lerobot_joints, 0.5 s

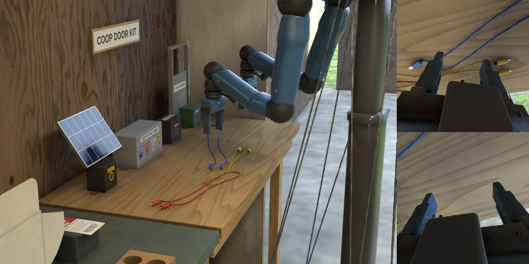R joints 8 11 102 0 -113 -8, 489 -272 121, 0 0 -100, 0 -100 0, 94. L joints -12 1 113 1 -112 3, 430 134 115, 3 -3 -100, -17 -99 2, 62. Torso joints 801. Base. Camera -685 2079 732, 50 -82 -27, -86 -52 -1
{"right_j1.pos": 7.8, "right_j2.pos": 11.0, "right_j3.pos": 101.8, "right_j4.pos": 0.0, "right_j5.pos": -112.9, "right_j6.pos": -7.8, "right_grip.pos": 100, "left_j1.pos": -12.4, "left_j2.pos": 1.2, "left_j3.pos": 112.7, "left_j4.pos": 1.3, "left_j5.pos": -111.6, "left_j6.pos": 3.1, "left_grip.pos": 65, "t1.pos": 800.7, "forward.pos": 0.0, "left.pos": 0.0, "turn_left.pos": 0.0}

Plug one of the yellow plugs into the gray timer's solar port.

{"right_j1.pos": 7.8, "right_j2.pos": 11.0, "right_j3.pos": 101.9, "right_j4.pos": 0.0, "right_j5.pos": -112.9, "right_j6.pos": -7.8, "right_grip.pos": 100, "left_j1.pos": -16.7, "left_j2.pos": -5.0, "left_j3.pos": 114.4, "left_j4.pos": 6.8, "left_j5.pos": -100.6, "left_j6.pos": -21.8, "left_grip.pos": 31, "t1.pos": 800.7, "forward.pos": -0.2, "left.pos": 0.1, "turn_left.pos": 0.0}
